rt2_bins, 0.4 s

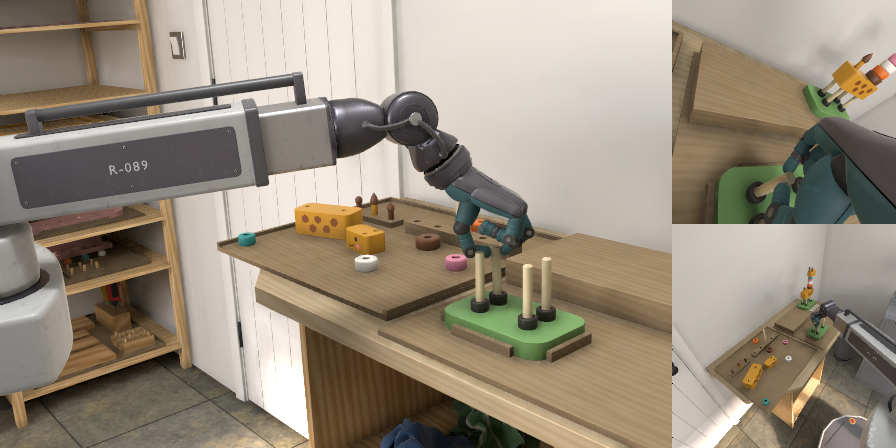R 683 -175 96, 1 -1 -100, 91 -42 1, 0, tips 17 34 104, 19 60 104, 7 33 70, -8 28 65, -17 31 57. Base. Camera 102 -1016 447, 37 89 -27, 91 -40 -6

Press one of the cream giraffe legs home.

0 128 128 145 129 124 134 240 128 127 128 128 131 128 128 129 138 128 129 135 127 128 136 128 128 128
